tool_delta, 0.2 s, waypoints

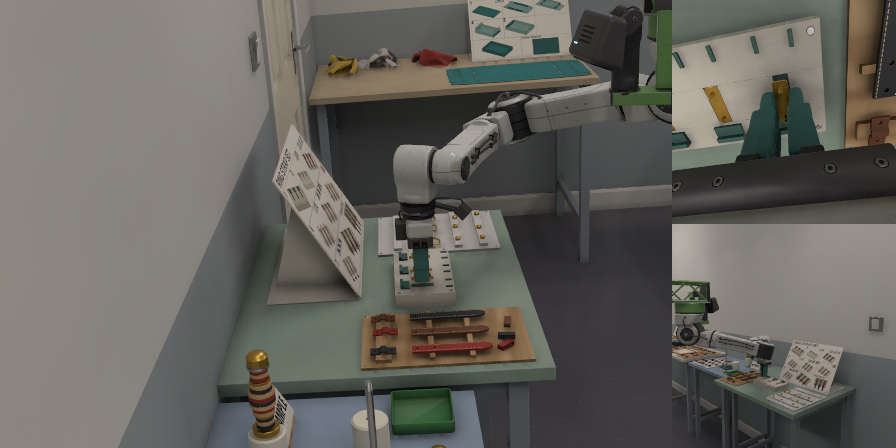R 104 756 1650, 0 100 0, -4 0 -100, 13. Base. Camera 805, -3 36 93, 100 9 0

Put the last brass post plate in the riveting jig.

R500500509500500501498 B500500500
